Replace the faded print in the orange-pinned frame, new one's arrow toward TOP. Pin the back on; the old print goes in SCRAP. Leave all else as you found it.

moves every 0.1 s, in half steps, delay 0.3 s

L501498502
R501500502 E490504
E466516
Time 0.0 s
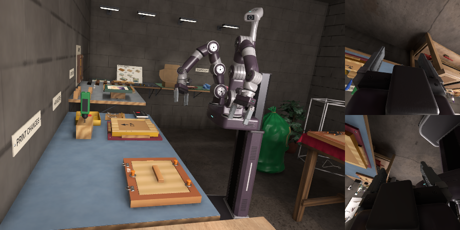C513 R523573662504589454570531565094e568474702 L591570553476596487551501414094e600470614

E432531
E400546
E378556
E373558
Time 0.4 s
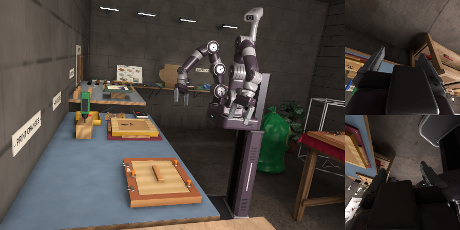C513 R523573662504589454570531565094e568474702 L592570553477596487551501414094e600470614

E384553
E412540
hold
hold
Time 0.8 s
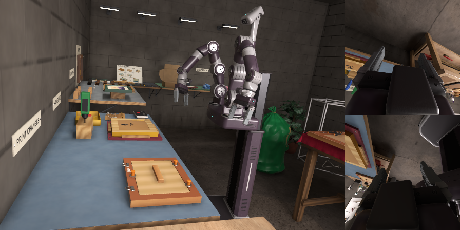C513 R523573662504589454570531565094e568474702 L592570553477596487551501414094e600470614

hold
hold
hold
hold
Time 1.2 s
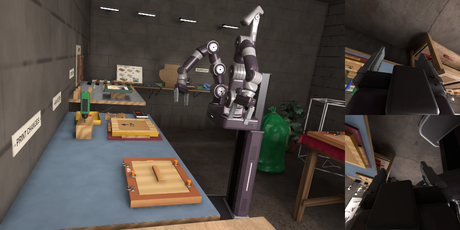C513 R523573662504589454570531565094e568474702 L592570553477596487551501414094e600470614

hold
R500496500
R500488500e500490500 L500490500e500490500
R500476502e500476500 L500476500e500476500
R500464502e500464500 L500462502e500464500
R502452502e504458501 L500452502e499458504
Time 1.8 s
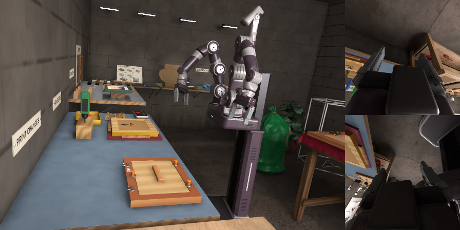C513 R523572662504589454570531565094e568474702 L592569553477596487551501414094e600470614

R502446502e508454501 L502444502e499456508
R500450502e504456501 L502450502e499456504
R500458500e498458500 L500458502e500458498
R500456500e500458500 L500456500e500458500
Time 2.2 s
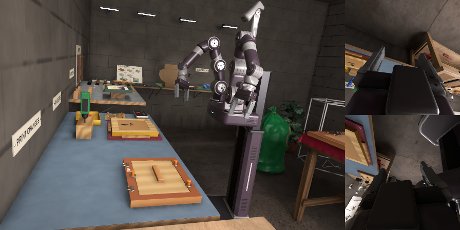C513 R523564663504589454570531565094e569467702 L591561553477596487551501414094e600464614

R500458500e500458500 L500456500e500458500
R500460502e498460500 L500460502e500460498
R502460502e498458500 L500460502e500460498
R500458502e500458500 L500458502e500458498
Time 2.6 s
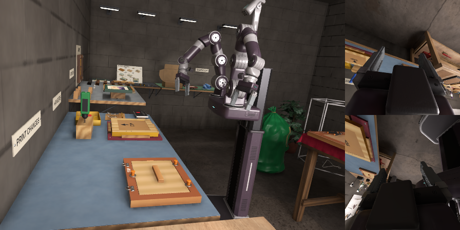C513 R523554662504589454570531565094e570458702 L592551553477596487551501414094e600454615

R500456500e500458500 L502456500e500458500
R500462500e496460499 L502462500e501460496
R502474500e490464497 L500474502e501462490
Le501478492
